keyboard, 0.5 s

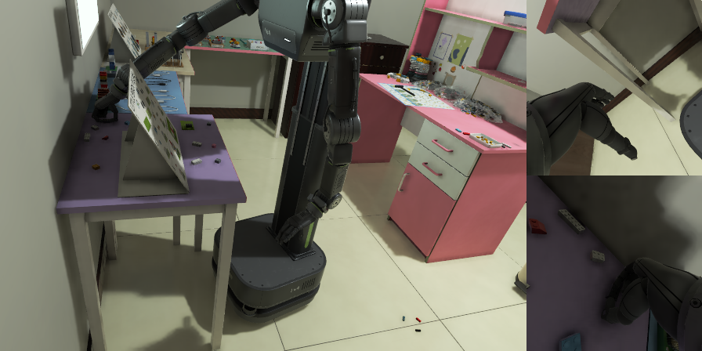R -522 602 1260, -1 100 0, -93 -1 -36, 12, tips 14 21 90, 15 54 92, 5 37 61, -9 34 55, -18 33 50. L 205 821 963, -14 97 -19, 88 21 43, 81, tips 13 10 103, 18 -89 104, 3 -90 105, -11 -90 102, -24 -88 86. Base. Camera 1361, 7 51 86, 99 -13 0

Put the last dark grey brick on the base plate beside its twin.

R> d9 r20 w7 x12 thumb 1 1 -1 index 0 -2 0 middle 0 0 -3 ring 0 0 -3 little 0 0 -2
